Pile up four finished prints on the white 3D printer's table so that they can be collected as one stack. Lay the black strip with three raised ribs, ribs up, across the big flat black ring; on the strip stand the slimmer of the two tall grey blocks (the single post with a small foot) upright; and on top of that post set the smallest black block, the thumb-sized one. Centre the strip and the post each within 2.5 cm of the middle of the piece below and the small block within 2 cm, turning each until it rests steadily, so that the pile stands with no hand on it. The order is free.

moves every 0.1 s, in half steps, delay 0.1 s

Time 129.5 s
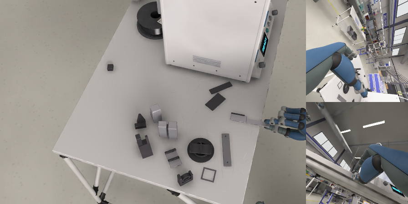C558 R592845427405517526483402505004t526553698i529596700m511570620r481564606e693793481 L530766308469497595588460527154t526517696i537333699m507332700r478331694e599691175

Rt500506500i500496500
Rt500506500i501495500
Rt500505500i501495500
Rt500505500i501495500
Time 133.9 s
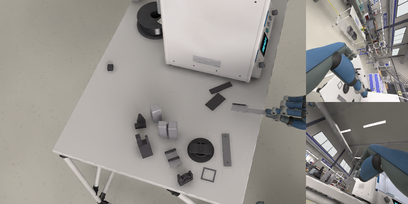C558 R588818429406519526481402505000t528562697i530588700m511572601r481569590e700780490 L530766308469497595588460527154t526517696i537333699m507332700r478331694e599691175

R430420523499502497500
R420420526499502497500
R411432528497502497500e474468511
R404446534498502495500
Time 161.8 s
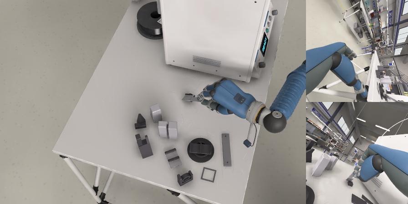C558 R521816444446571545446429546000t527562697i531587699m511572601r481569590e645820480 L530858308469497595588460527154t526517696i537333698m507332700r478331694e599784175

hold
hold
R502496501
hold
R501496503
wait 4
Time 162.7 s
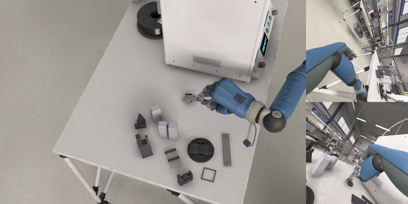C558 R521815444446571545446430546000t527562697i531587699m511572601r481569590e645819480 L530858308469497595588460527154t526517696i537333699m507332700r478331694e599784175

hold
L502494501
Re495502496 L502490501e490492509
R502500501 L502486501e490486509
L504482502e490484509
L504482502e493484508
Re497494497 L504478502e493482506
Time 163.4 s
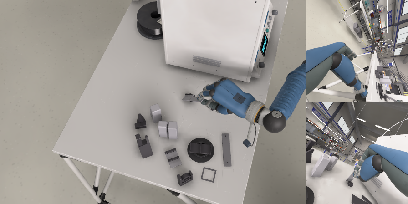C558 R520816444446571545446430546000t527562697i531587699m511572601r481569590e645819480 L530856308469497595588460527154t526517696i537333698m507332700r478331694e599781175

R504498502e497490497 L502474501e493478506
Re498488499 L502470501e493474506
Re498488499 L503468499e493472506
Re499488497 L504466500e493470506
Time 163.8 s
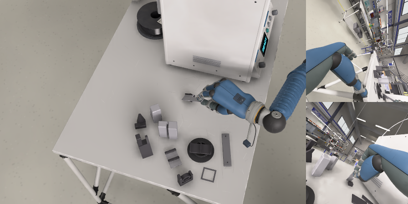C558 R520816444446571545446429546000t527562697i531587699m511572601r481569590e645817480 L530852308469497595588460527154t526517696i537333699m507332700r478331694e599777175

Re499486497 L504464502e493468508
Re499486497 L502462501e491466507
Re499484497 L502458501e491462507
Re501482498 L502456501e491460505
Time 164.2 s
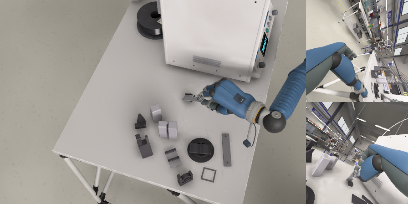C558 R520816444446571545446430546000t527562697i531587699m511572601r481569590e646814480 L530847308469497595587460527154t526517696i537333698m507332700r478331694e599772175

Re501480498 L504456502e493458508
Re501480498 L504454502e493456508
Re499478497 L504450502e493454508
Re499478497 L502448501e493452506
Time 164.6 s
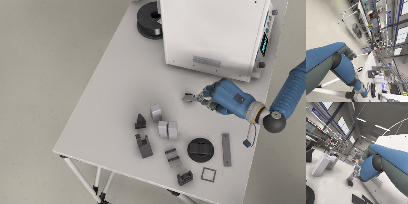C558 R520816444446571545446429546000t527562697i531587699m511572601r481569590e647810481 L530839308469497595587460527154t526517696i537333698m507332700r478331694e599764175

Re499478497 L502446501e493452506
Re500478496 L502444501e496450505
Re500478496 L504442500e496450505
Re500478496 L504444500e495450507
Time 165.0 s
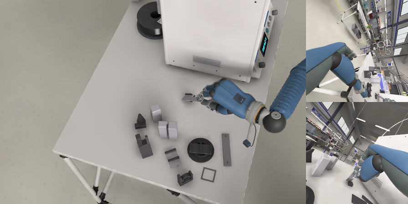C558 R520815444446571545446429546000t527562697i531587699m511572601r481569590e648805481 L530829308469497595587460527154t526517696i537333698m507332700r478331694e600753175

Re500476496 L502442501e495450507
Re500476496 L502446501e493452506
Re500476496 L502448501e491454505
Re500476494 L503448499e491452507
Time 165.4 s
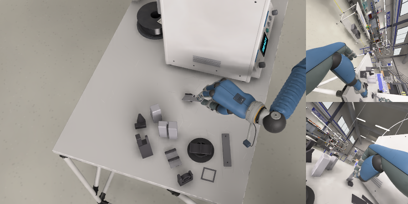C558 R520816444446571545446429546000t527562697i531587699m511572601r481569590e649800481 L530819308469497595587460527154t526517696i537333698m507332700r478331694e600744174

Re500474494 L502446501e491450507
R504498502500500500500e500474494 L504446502e491450507
Re499474493 L504444502e493448508
Re499476493 L504448502e491452507
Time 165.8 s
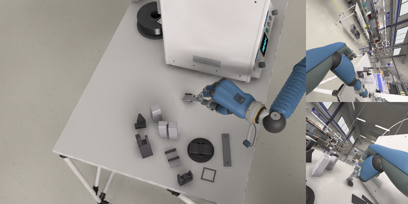C558 R520816444446571545446429546000t527562697i531587699m511572601r481569590e650795481 L530810308469497595587460527154t526517696i537333698m507332700r478331694e600734174

Re499476493 L504446502e493452506
Re499476493 L504448502e491454505
Re499474493 L503448499e491452507
Re499474491 L503446499e491450507
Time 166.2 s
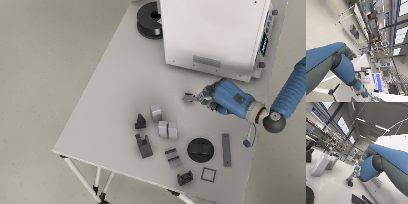C558 R520816444446571545446429546000t527562697i531587699m511572601r481569590e650792480 L530802308469497595587460527154t526517696i537333699m507332700r478331694e600728174

Re499472491 L502444501e491448507
Re499472491 L504444502e491448507
Rt503510497i501491497e497472490 L504446502e490450509
Re497474490 L504448502e490452509
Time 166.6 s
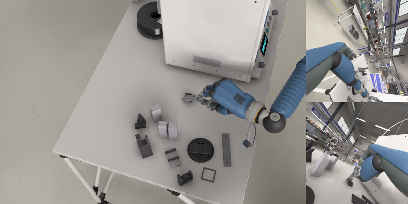C558 R520816444446571545446429546000t527562697i531587699m511572601r481569590e651785479 L530792308469497595587460527154t526517696i537333698m507332700r478331694e600716174

Re497476490 L504448502e491454507
Re497476490 L504450502e491454507
Re497474490 L504450502e491456507
Re498476488 L504454502e488458508
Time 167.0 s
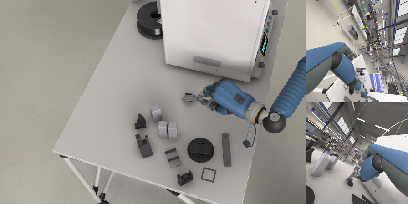C558 R520816444446571545446429546000t527562697i530587699m511572601r481569590e652780478 L530783308469497595587460527154t526517696i537333698m507332700r478331694e600707175

R504496502e498476488 L504456502e485458509
Re498476488 L504460500e485460509
Re496478490 L504460502e488464508
Re496482490 L504464502e491468507
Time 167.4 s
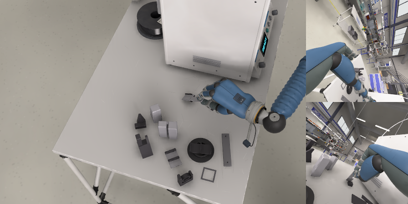C558 R521816444446571545446429546000t527562697i530587699m511572601r481569590e652775477 L530776308469497595588460527154t526517696i537333699m507332700r478331694e599700175

Re496484490 L504466502e493470508
Re496486490 L504468500e493472508
Re495488491 L504470502e493474508
Re495490491 L502474501e491478507
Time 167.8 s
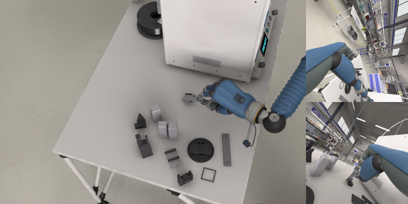C558 R521816444446571545446429546000t527562697i530587699m511572601r481569590e652772476 L530770308469497595588460527154t526517696i537333698m507332700r478331694e599695175

R502496501 L504478502e490482509
R502494501 L502480501e491484507
L504484500e493486508
L504486500e493490508
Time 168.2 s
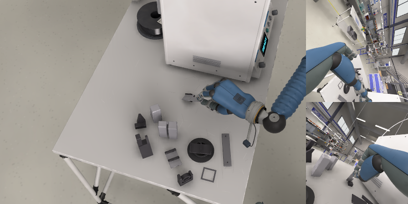C558 R520816444446571545446429546000t527562697i530587699m511572601r481569590e652771476 L530767308469497595588460527154t526517696i537333698m507332700r478331694e599692175

hold
L504492502
hold
hold
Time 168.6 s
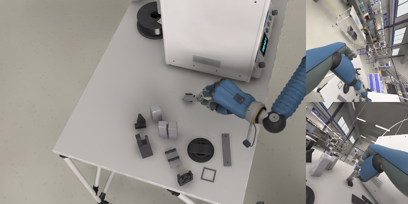C558 R520816444446571545446429546000t527562697i530587699m511572601r481569590e653770475 L530766308469497595588460527154t526517696i537333698m507332700r478331694e599691175

hold
R503484503
R500470504
R497448507
R499438508
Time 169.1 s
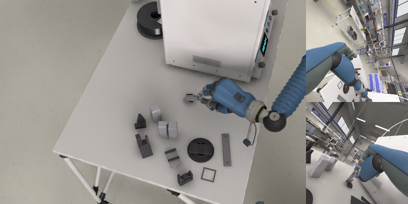C558 R520812444446571545446429546000t527562697i530587700m511572601r481569590e652768476 L530766308469497595588460527154t526517696i537333699m507332700r478331694e599691175

R517438505501498503500e507480514
R545450497504494506500e527488524
R578474489507486514500e558502537
R603496486511478520500e584508547
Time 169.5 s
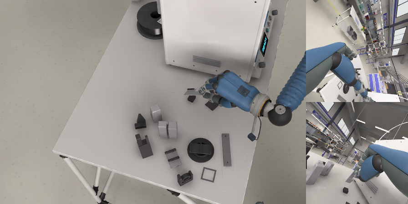C558 R524803444443569545446428544000t527562697i530587700m511572601r481569590e655765479 L530766308470497595588460527154t526517696i537333698m507332700r478331694e599691175

R622514483515474526500e603516550
R629518481517472528500e609516546
R630520477517470528500e611512541
R628522477515470528500e607508535
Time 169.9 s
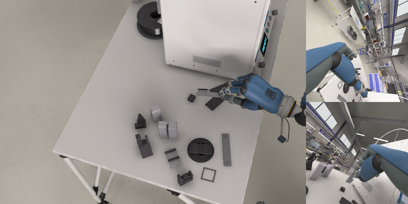C558 R544803440426554540453416528000t527562697i530587700m511572601r481569590e672766488 L530766308470497595588460527154t526517696i537333699m507332700r478331694e600691175

R624530477514472525500e597508527
R617540477512476524500e580514515
R607550476511482522500e556526501
R599558475507490520500e533538492
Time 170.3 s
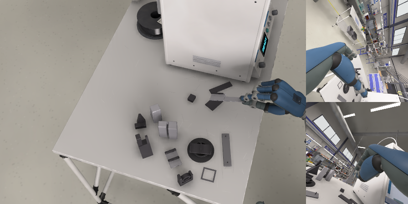C558 R566807435412538530464407513000t527562697i530587700m511572601r481569590e691768494 L530766308470497595588460527154t526517696i537333698m507332700r478331694e599691175

R590566476506494517500e518548483
R581572475504496517500e507554477
R576574477504496517500e502556473
R570570477505496515500e499556470
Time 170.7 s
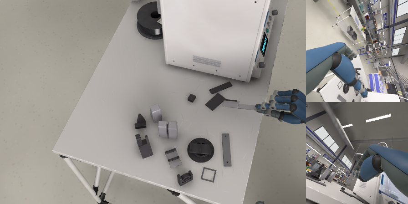C558 R581818431407526527476403507000t527562697i530587700m511572601r481569590e697775492 L530766308470497595588460527154t526517696i537333698m507332700r478331694e599691175

R557562482504498512500e498550473
R543550485503498508500
R527542492
R515536495
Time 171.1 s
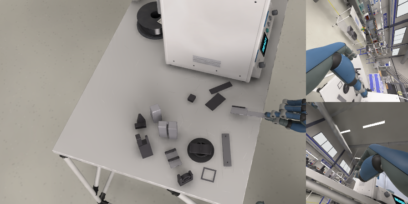C558 R591830428405517526484401504000t527562697i530587700m511572601r481569590e697785487 L530766308469497595588460527154t526517696i537333698m507332700r478331694e599691175

R508538497
R504536500
R503536499
R503534499
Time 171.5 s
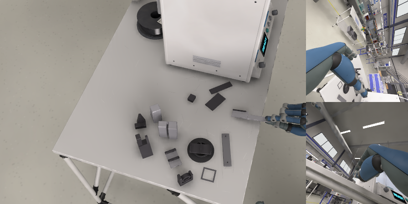C558 R592836427405517526484401504000t527562697i530587700m511572601r481569590e696788485 L530766308469497595587460527154t526517696i537333699m507332700r478331694e599691175

R503534499
R504528500
R502524501e500516489
R502518501
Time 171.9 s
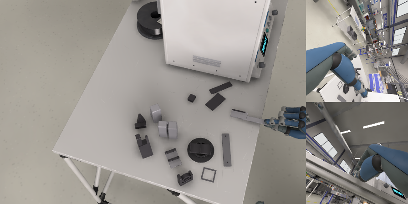C558 R592843427405517526484401504000t528562697i530587700m511572601r481569590e694792482 L530766308469497595588460527154t526517696i537333698m507332700r478331694e599691175

R502510501
hold
hold
Rt501510497
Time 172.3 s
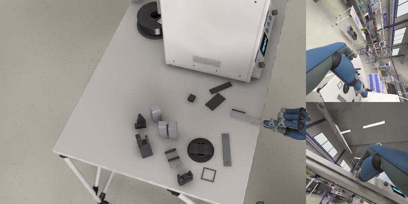C558 R592844427405517526483401504000t528561697i530587700m511572601r481569590e695793481 L530766308469497595588460527154t526517696i537333698m507332700r478331694e599691175

Rt501501500i499503501m500500501
Rt499475505i497525505m500498504r500499502
Rt499456505i496559503m500498512r500498507
Rt500441501i496572496m500499509r500498508
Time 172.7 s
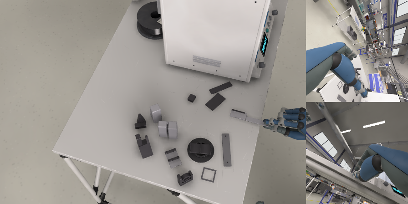C558 R592844427405518526483402504011t527550701i528602703m511571603r481568591e695793481 L530766308469497595588460527154t526517696i537333698m507332700r478331694e599691175

Rt501450496i499549494m499500513r500499509
Rt500463494i501525494m499500509r500499509
Rt499479496i501508498r500498508
Rt499490497
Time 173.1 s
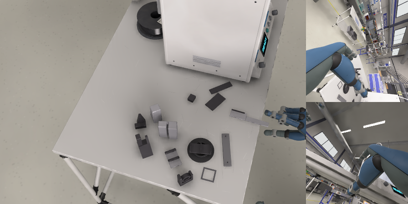C558 R592844427405518526483402504102t527489698i527664698m510570618r482566603e695793481 L530766308469497595588460527154t526517696i537333698m507332700r478331694e599691175

Rt500496499
hold
hold
hold
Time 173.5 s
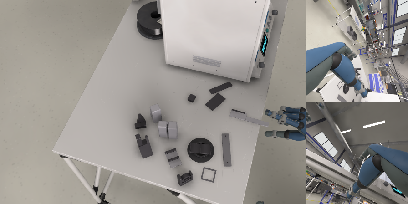C558 R592844427405518526483402504110t527482696i527667697m510570619r482565606e695793481 L530766308469497595588460527154t526517696i537333698m507332700r478331694e599691175

R517496496t500503501i500497501
R530492491t500511502i500489502
R544478488496500498500t500511502i500489502
R547460487491500494500t500511501i500489501
R532436491481500488500t500511500i500488500
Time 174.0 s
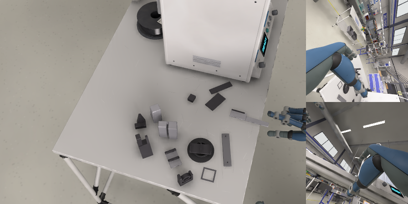C558 R596843426405518526482402505096t527492698i527657700m510570619r482565606e697793482 L530766308469497595588460527154t526517696i537333699m507332700r478331694e599691175

R512420498471500482500t500510500i500488500
R491412507465502479500t500510500i500489500e532434543
R478414511463500479500t500510500i500488500
R463426517465500479500t500510500i500488500
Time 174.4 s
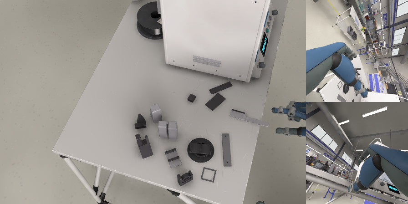C558 R599830425409536522469408524074t527505698i527641700m510570619r482565606e704780491 L530766308469497595588460527154t526517696i537333698m507332700r478331694e599691175

R447440524464500481500t500509500i500489500
R434458529464500481500t500509499i500488498
R426472533465500479500t499509499i500488492
R426482534465500479500t500510500i502488486e497450518
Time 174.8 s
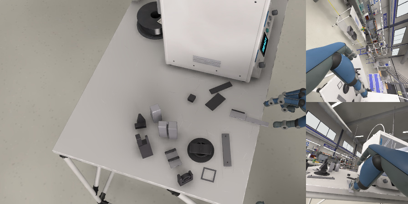C558 R590822428415551513458420542057t527515698i527628699m510570619r482565606e705771495 L530766308469497595588460527154t526517696i537333699m507332700r478331694e599691175

R426486534465502479500t500510496i503490481e493454517
R427492535466502478500t502511489i502497491e491460511
R431496532466504478500t502510484i501498493
R449502525473516481500t501505489
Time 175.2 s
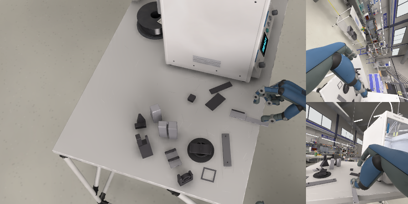C558 R575821434426567498446441560035t528531691i530614681m510570619r482565606e704760499 L530766308469497595588460527154t526517696i537333698m507332700r478331694e599691175

R468502515481528484500t500503492 L503496499
R483506506488536482500t500503496i500499500
R484508502488538482500t500503500i501497499m500500498r500500498
R485510500489540480500t501502496i500499500m500501500r500500501
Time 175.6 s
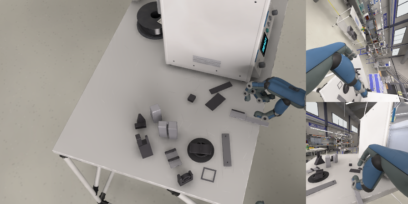C558 R569822437434575499451458576028t529536680i530612679m510570619r482565606e692762496 L530766308469497595588460527154t526517696i537333699m507332700r478331694e599691175

R486510503489540480500t500502499i500498499r500500499
R488512504489538480500t501500496i500502500r500500501e408534456
R490514503489538478500t500500498m500500501e414534456
R490514503489538478500
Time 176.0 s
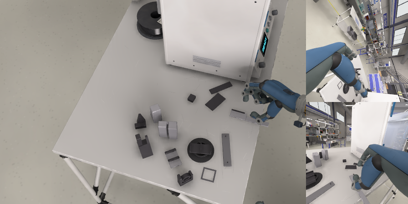C558 R567825438444583507467470589027t529538678i531611678m510571619r482565606e677767490 L530766308469497595587460527154t526517696i537333698m507332700r478331694e599691175

R491514501489538480500
R490514503489538480500
R492516503489536480500e426510455
R492514503490532481500e420468468
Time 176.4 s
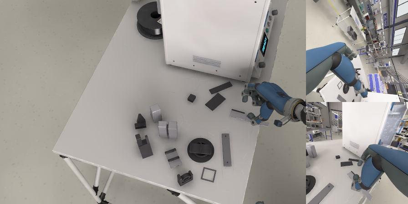C558 R566828438456589510483480597027t529538676i531612678m510570620r482565606e667771484 L530766308469497595587460527154t526517696i537333698m507332700r478331694e599691175

R496510505492528484500e422436479
R496506505493526486500e425424482
R496508505492528484500e429430478
R495510507489532480500e432442470
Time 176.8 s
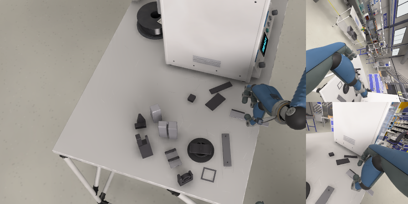C558 R566831438467593512500487599027t529538676i531613678m510570620r482565606e654763480 L530766308469497595587460527154t526517696i537333698m507332700r478331694e599691175

R493512506487536479500e434450465
R493512506485536479500e443458466
R493512506486534481500e449466466
R496508505488528482500e456470469
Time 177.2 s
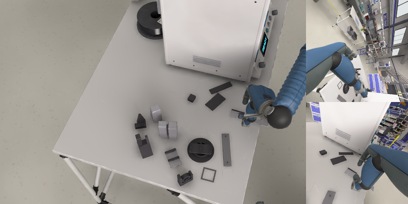C558 R565835439482598510524495597027t529538676i531613678m510570620r482565606e642752474 L530766308469497595587460527154t526517696i537333698m507332700r478331694e599691175

R498506504491520485500e467476476
R498502504495514491500e473478481
hold
hold
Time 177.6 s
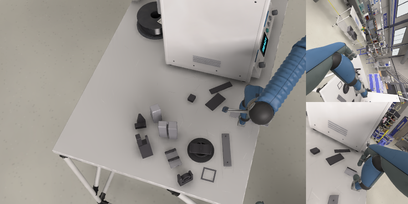C558 R564836439491599507536497593027t529538676i531613678m510570620r482565606e638749471 L530766308469497595588460527154t526517696i537333699m507332700r478331694e599691175

hold
hold
R504508502e492498493
R504518502e490494492
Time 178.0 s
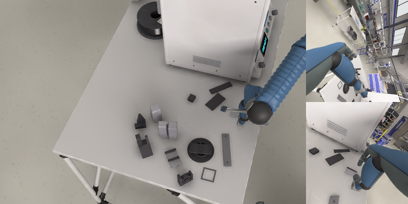C558 R564837439491599507536497593027t529538676i531613678m510570620r482565606e637748471 L530766308469497595588460527154t526517696i537333698m507332700r478331694e600691175

R504528502498500499500e484488487
R503530503e482482486
R501526503e482480486
R502522501e486488488
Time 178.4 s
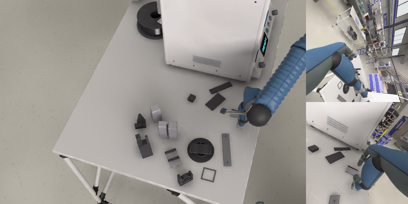C558 R564841439491599506537497593027t529538676i531613678m510570620r482565606e636746470 L530766308469497595588460527154t526517696i537333698m507332700r478331694e599691175

R504516500e486490488
R504514502e487492488
Re487492488
hold
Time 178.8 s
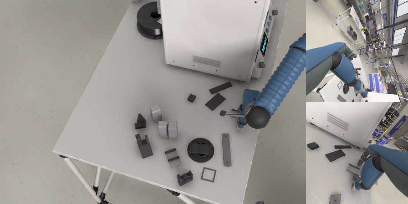C558 R564845439491599506536497593027t529538676i531613678m510570620r482565606e634743469 L530766308469497595587460527154t526517696i537333698m507332700r478331694e600691175

hold
Rt500499500
hold
Rt500503500i500496500
R504500502t500504500i500495500
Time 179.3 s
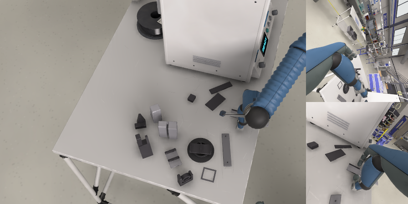C558 R564846439491599506536498593027t529538676i531612678m510570620r482565606e634742469 L530766308469497595588460527154t526517696i537333698m507332700r478331694e599691175

R504502502t500504500e487494488
Rt500504500i500496500
Rt500506500i501495500
R504500502
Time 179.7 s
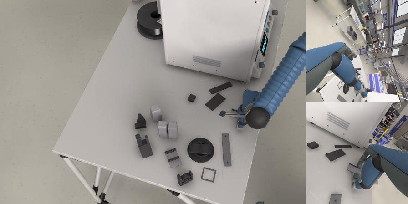C558 R564846439491599506536498593019t529544675i531606678m510570620r482565606e633740468 L530766307469497595587460527154t526517696i537333698m507332700r478331694e600691175

Ri500496500
Ri500496500
Rt500497500i499500500
Rt500499500i500499500m500500499r500500499
Rt500502499i500497499m501499495r500500495
Rt501504500i501495499
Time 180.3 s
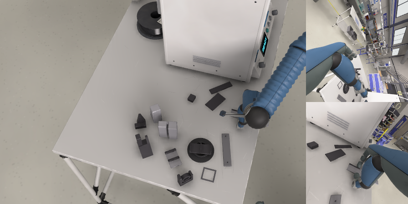C558 R564846439491599506536498593015t529545675i531603678m510570619r482565606e633740468 L530766308469497595588460527154t526517696i537333698m507332700r478331694e599691175

Rm500499495r500500495
Rt500505499m500500495r500500495
Ri500496499m500500495
R504498502m500500495r500501496e489496489
